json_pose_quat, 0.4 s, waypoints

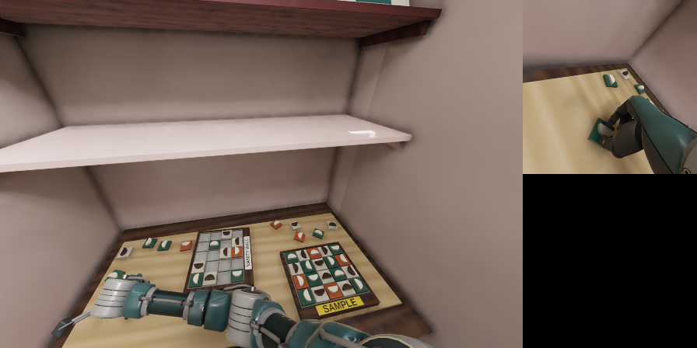R 612 117 39, 1 2 -100, 100 5 1, 5, tips 15 31 124, 16 59 125, 7 44 71, -10 40 63, -21 40 57. Base. Camera 127 -55 692, 70 -52 -49, -60 -80 0
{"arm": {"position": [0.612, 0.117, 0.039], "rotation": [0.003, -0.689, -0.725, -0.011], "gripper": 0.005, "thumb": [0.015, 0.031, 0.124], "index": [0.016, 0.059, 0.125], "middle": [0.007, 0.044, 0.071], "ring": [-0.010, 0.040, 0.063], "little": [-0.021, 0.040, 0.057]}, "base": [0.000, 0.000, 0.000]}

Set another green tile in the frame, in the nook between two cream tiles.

{"arm": {"position": [0.607, 0.080, 0.086], "rotation": [0.003, -0.725, -0.689, -0.006], "gripper": 0.000, "thumb": [0.017, 0.043, 0.121], "index": [0.018, 0.047, 0.122], "middle": [0.007, 0.044, 0.067], "ring": [-0.010, 0.040, 0.059], "little": [-0.021, 0.040, 0.054]}}
